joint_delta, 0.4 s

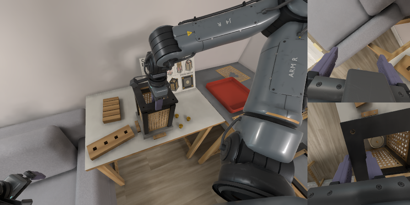R joints -1 131 7 128 -65 34 -88, 348 -396 267, 1 0 -100, 73 -68 1, 34. L joints 39 -11 -6 83 -12 -108 23, 638 95 127, 25 -7 -96, 0 -100 7, 94. Torso joints 411. Base. Head -63 48. Camera 196 -70 682, 30 -59 -75, -89 -46 0

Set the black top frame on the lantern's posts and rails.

R491494496506506481505466 B500500500
